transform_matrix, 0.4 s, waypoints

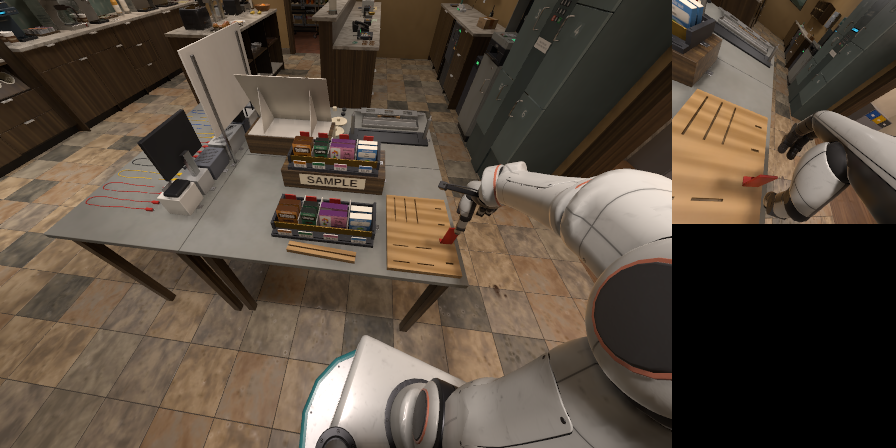R 623 8 147, 2 -6 -100, 100 -9 2, 70, tips 21 20 177, 33 112 178, 9 111 178, -14 57 93, -31 55 85. Base. Camera 11 188 712, 58 26 -77, 41 -91 0
matrix: 0.092 0.996 0.015 0.623 0.994 -0.091 -0.062 0.008 -0.061 0.021 -0.998 0.147; gripper: 0.070; thumb: 0.021 0.020 0.177; index: 0.033 0.112 0.178; middle: 0.009 0.111 0.178; ring: -0.014 0.057 0.093; little: -0.031 0.055 0.085
base: 0.000 0.000 0.000

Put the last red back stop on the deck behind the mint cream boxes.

matrix: -0.105 0.994 0.037 0.623 0.994 0.106 -0.021 0.007 -0.025 0.034 -0.999 0.144; gripper: 0.038; thumb: 0.021 0.036 0.177; index: 0.033 0.091 0.178; middle: 0.009 0.092 0.178; ring: -0.014 0.057 0.094; little: -0.030 0.055 0.085
